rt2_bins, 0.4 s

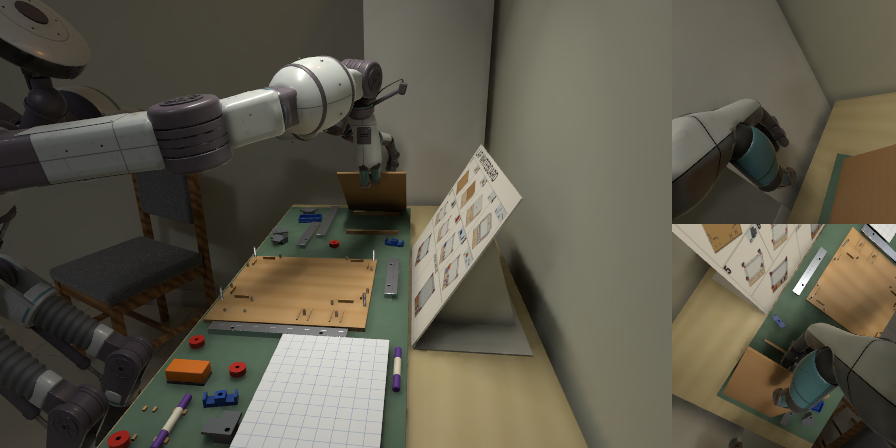R 835 293 964, 0 75 -66, -1 -66 -75, 30, tips 22 33 153, 30 83 154, 6 83 154. L 850 535 902, 18 19 -97, -68 -68 -26, 40, tips 21 -28 153, 30 -88 155, 6 -88 154. Base. Camera 933 -871 1242, -16 93 -34, 99 16 -4

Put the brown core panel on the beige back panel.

0 128 128 128 128 128 128 217 128 130 128 128 124 128 128 124 128 128 128 128 128 128 128 170 128 128 128 128 128 128 128 128 128 128 128 128
